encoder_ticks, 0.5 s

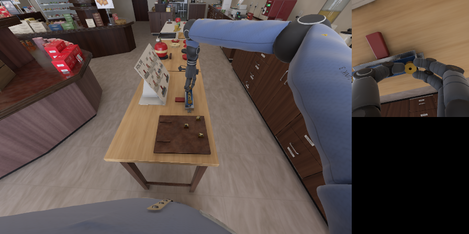R joints 102 2 -102 69 -84 15 162, 865 135 873, 0 0 -100, 99 -10 0, 16, tips 0 -23 159, 15 16 159, -15 16 159. Torso joints 554. Camera 133 20 1368, 65 19 -74, 28 -96 0
3205,2074,893,2829,1091,2216,3889,16,0,-23,159,15,16,159,-15,16,159,554

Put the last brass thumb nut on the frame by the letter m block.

3202,2074,898,2827,1086,2213,3931,1,0,-16,156,15,10,157,-15,11,157,554
